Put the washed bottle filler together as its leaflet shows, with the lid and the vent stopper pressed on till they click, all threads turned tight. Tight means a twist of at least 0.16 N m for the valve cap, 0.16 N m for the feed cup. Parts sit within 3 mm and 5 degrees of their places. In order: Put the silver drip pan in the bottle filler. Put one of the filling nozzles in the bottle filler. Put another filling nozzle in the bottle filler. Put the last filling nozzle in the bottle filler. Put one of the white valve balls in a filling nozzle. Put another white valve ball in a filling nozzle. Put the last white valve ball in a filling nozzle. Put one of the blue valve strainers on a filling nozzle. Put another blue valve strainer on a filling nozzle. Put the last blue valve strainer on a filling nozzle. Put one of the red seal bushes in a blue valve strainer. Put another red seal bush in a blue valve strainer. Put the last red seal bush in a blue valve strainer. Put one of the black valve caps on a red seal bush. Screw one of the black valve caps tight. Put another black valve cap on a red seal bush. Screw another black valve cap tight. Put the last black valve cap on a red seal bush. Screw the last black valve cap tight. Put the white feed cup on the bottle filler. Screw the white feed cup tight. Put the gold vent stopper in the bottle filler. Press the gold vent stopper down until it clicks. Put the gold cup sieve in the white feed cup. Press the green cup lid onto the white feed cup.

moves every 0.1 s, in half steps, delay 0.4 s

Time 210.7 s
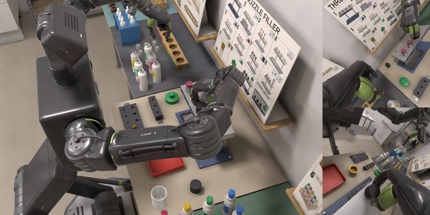C547 R523729465500600501436500577034t514520624i524570625m505568625r490543556l478542550e513668380 L486705537500600500400500507021t515478624i515428626m507457574r490459566l479461559e399686572

R501498499500408500500m501505500r500498507l500499504
R500498500500396500500m501500500l500499506
R499498499500392500500r500500503
R499498499500394500500r500500502
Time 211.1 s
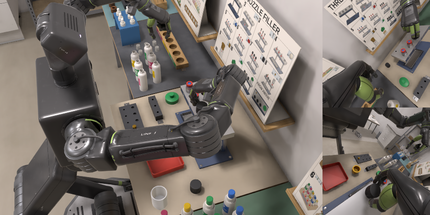C547 R523729464500600501421500562046t514515624i524576625m505576625r490542558l479540552e514671387 L486705537500600500400500507021t516478624i515428626m507457574r490459566l479461559e399686572

R500498497500394500500r500500502l500500502
R500498497500394500500e470484578
R500498497500394500500r500500501e465460566
R499496496500394500500
